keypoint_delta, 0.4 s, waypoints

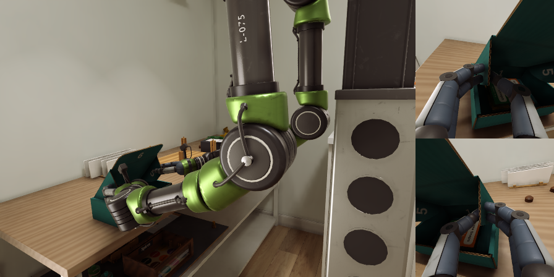R -191 287 927, -94 17 30, 32 10 94, 0, tips 0 -8 145, 12 7 145, -12 8 146. L -297 289 750, -70 17 69, 68 -10 72, 0, tips 0 8 143, 12 -7 144, -12 -9 145. Base. Camera 407, -1 18 98, 100 3 0

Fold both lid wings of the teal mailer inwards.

R504515501497497494496496494t500515493i500492498m500490496 L501514496507497508500497502t500502500i500498500m500498500 B500500500
